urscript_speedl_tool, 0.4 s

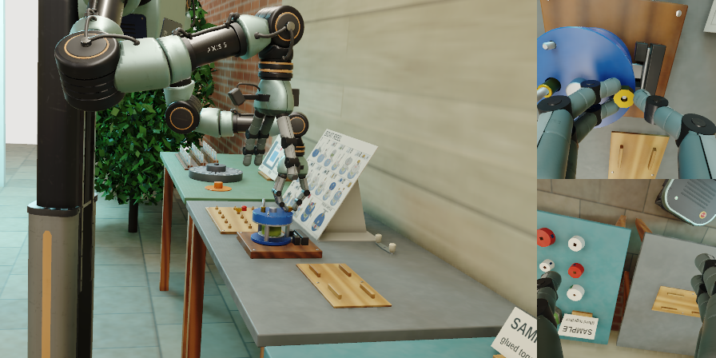R 17 170 1106, 3 100 0, -47 1 88, 126, tips 0 -75 146, 12 74 147, -12 74 147. L 89 392 1791, -1 100 0, 96 1 29, 12, tips 0 15 145, 12 -14 146, -12 -14 147. Base. Camera 519, 1 18 98, 100 -7 0

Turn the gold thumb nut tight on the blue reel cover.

speedl(in_tool([0.000, 0.000, 0.000, 0.00, 0.00, 0.00]), a=5) # right
rq_move(0) # right
set_thumb([0.000, 0.000, 0.000]) # right
set_index([0.000, 0.000, 0.000]) # right
set_middle([0.000, 0.000, 0.000]) # right
speedl(in_tool([0.003, 0.000, 0.002, 0.00, 0.00, -2.08]), a=5) # left
rq_move(216) # left
set_thumb([0.000, 0.015, 0.003]) # left
set_index([0.000, -0.015, 0.002]) # left
set_middle([0.000, -0.015, 0.003]) # left
set_base([0.000, 0.000, 0.000])
